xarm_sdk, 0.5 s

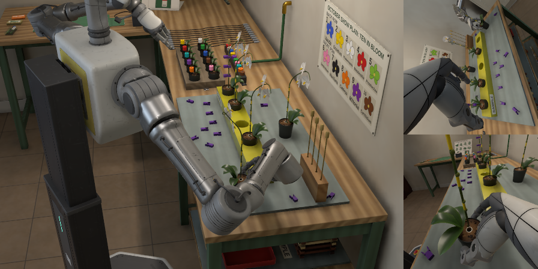R 388 -274 70, -50 43 -75, 65 76 0, 41, tips 13 12 130, 16 91 133, 7 47 80, -11 43 71. L 463 381 332, 50 5 -86, -9 100 0, 55, tips 11 -2 134, 16 -100 135, 7 -47 80, -11 -44 71. Base. Camera -464 -1378 1163, 45 71 -54, 84 -54 -2
right.set_servo_cartesian([388.0, -273.9, 70.2, 179.9, -41.7, 139.4])
right.set_gripper_position(337)
right.move_thumb(12.6, 11.8, 129.7)
right.move_index(16.4, 91.2, 132.6)
right.move_middle(6.7, 46.9, 80.1)
right.move_ring(-10.7, 43.4, 71.3)
left.set_servo_cartesian([463.3, 380.8, 331.9, 180.0, 30.1, -174.7])
left.set_gripper_position(452)
left.move_thumb(10.7, -2.4, 134.1)
left.move_index(15.9, -100.0, 135.4)
left.move_middle(6.7, -47.4, 80.2)
left.move_ring(-10.8, -43.8, 71.4)
base.move(0.0, 0.0, 0.0)

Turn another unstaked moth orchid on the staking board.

right.set_servo_cartesian([387.9, -273.9, 70.0, 179.9, -41.7, 139.5])
right.set_gripper_position(269)
right.move_thumb(13.7, 17.6, 126.9)
right.move_index(16.4, 85.2, 128.7)
right.move_middle(6.7, 46.8, 79.5)
right.move_ring(-10.7, 43.4, 70.7)
left.set_servo_cartesian([463.1, 380.7, 331.9, 180.0, 30.1, -174.7])
left.set_gripper_position(453)
left.move_thumb(10.8, -3.0, 134.1)
left.move_middle(6.7, -47.4, 80.3)
left.move_ring(-10.8, -43.7, 71.5)
base.move(-0.1, -0.2, 0.0)
